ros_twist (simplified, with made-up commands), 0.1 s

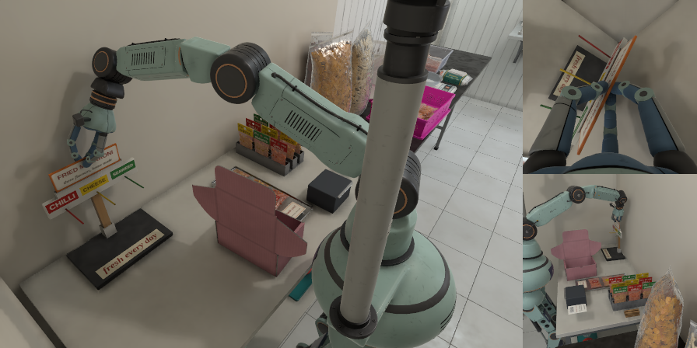R 650 329 311, 2 56 -83, 100 4 5, 1, tips 0 -11 146, 6 4 145, -5 4 146. Base. Camera -147 589 837, 49 -61 -62, -77 -64 1

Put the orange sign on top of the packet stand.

twist: {linear: {x: 0.000, y: 0.000, z: 0.000}, angular: {x: 0.00, y: 0.00, z: 0.00}}
gripper: {position: 0.000}
thumb: {thumb_x: 0.000, thumb_y: -0.057, thumb_z: 0.026}
index: {index_x: 0.053, index_y: 0.038, index_z: 0.037}
middle: {middle_x: -0.053, middle_y: 0.039, middle_z: 0.039}
cmd_vel: {linear: {x: 0.000, y: 0.000}, angular: {z: 0.00}}
